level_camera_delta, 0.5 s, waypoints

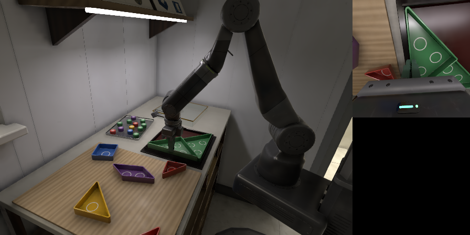R 6 495 743, 1 100 1, 38 -1 93, 3. Base. Camera 548, 2 42 91, 100 -6 0

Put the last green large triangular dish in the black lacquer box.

R501508499500500500497 B500500500
